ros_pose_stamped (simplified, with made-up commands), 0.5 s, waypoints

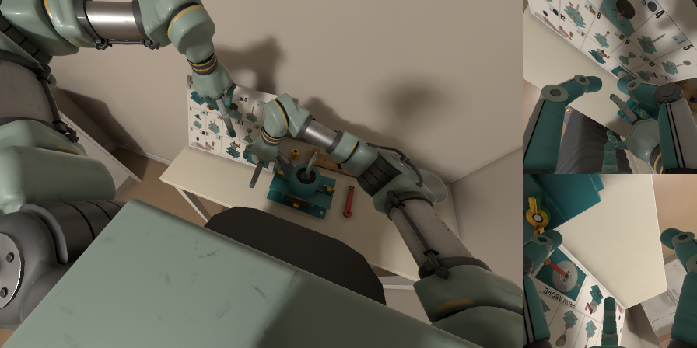R 403 165 123, -15 21 -97, -54 80 26, 122, tips 0 -67 147, 61 35 147, -61 35 147. L 470 305 300, 32 6 -95, 90 -35 28, 78, tips 0 19 146, 17 -10 147, -90 -52 134. Base. Camera 89 30 641, 49 19 -85, 37 -93 0
right_pose: {position: {x: 0.4034, y: 0.1652, z: 0.1229}, orientation: {x: 0.293, y: -0.947, z: -0.125, w: 0.042}}
right_gripper: {position: 0.1218}
right_thumb: {thumb_x: 0.0000, thumb_y: -0.0668, thumb_z: 0.1470}
right_index: {index_x: 0.0607, index_y: 0.0350, index_z: 0.1468}
right_middle: {middle_x: -0.0606, middle_y: 0.0347, middle_z: 0.1470}
left_pose: {position: {x: 0.4700, y: 0.3051, z: 0.2995}, orientation: {x: 0.807, y: 0.568, z: 0.148, w: 0.067}}
left_gripper: {position: 0.0783}
left_thumb: {thumb_x: 0.0000, thumb_y: 0.0187, thumb_z: 0.1462}
left_index: {index_x: 0.0166, index_y: -0.0097, index_z: 0.1468}
left_middle: {middle_x: -0.0896, middle_y: -0.0518, middle_z: 0.1344}
base: {forward: 0.0000, left: 0.0000, turn_left: 0.000}

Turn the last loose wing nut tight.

right_pose: {position: {x: 0.4001, y: 0.1267, z: 0.1226}, orientation: {x: 0.294, y: -0.946, z: -0.126, w: 0.040}}
right_gripper: {position: 0.1243}
right_thumb: {thumb_x: 0.0000, thumb_y: -0.0711, thumb_z: 0.1469}
right_index: {index_x: 0.0613, index_y: 0.0352, index_z: 0.1469}
right_middle: {middle_x: -0.0610, middle_y: 0.0348, middle_z: 0.1470}
left_pose: {position: {x: 0.4710, y: 0.3040, z: 0.2994}, orientation: {x: 0.807, y: 0.568, z: 0.148, w: 0.067}}
left_gripper: {position: 0.0785}
left_thumb: {thumb_x: 0.0000, thumb_y: 0.0185, thumb_z: 0.1458}
left_index: {index_x: 0.0169, index_y: -0.0096, index_z: 0.1468}
left_middle: {middle_x: -0.0899, middle_y: -0.0522, middle_z: 0.1341}
base: {forward: 0.0002, left: 0.0000, turn_left: 0.000}
